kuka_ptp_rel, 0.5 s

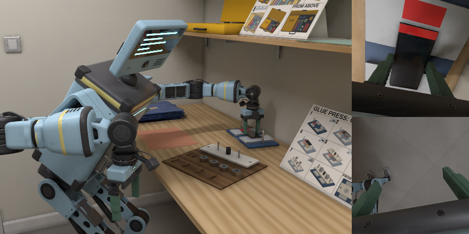R joints 74 105 -33 117 -76 93 -161, 354 -507 143, 0 0 -100, 0 -100 0, 110. L joints 119 55 -83 60 -94 91 -53, 609 504 41, 1 -1 -100, 85 52 1, 57. Torso joints 305. Base. Camera 698 -1227 613, -27 92 -28, 96 28 0

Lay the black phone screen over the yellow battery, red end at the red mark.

L: PTP_REL {A1 -0.60, A2 -0.05, A3 -0.07, A4 -0.14, A5 -0.05, A6 -0.68, A7 -0.14}
L: GRIP(70.0)
